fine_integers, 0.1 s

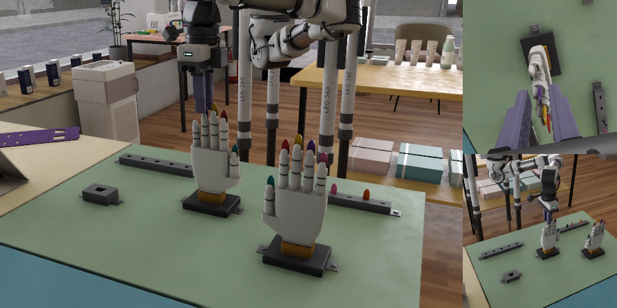R 771 84 223, 2 1 -100, -100 -7 -2, 20. Base. Camera 1477 521 459, -82 -44 -38, -47 88 -1
77135,8356,22283,-22789,21341,-144,1956,0,0,0

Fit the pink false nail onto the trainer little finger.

77135,8356,22783,-22790,21341,-145,1956,-4,6,0
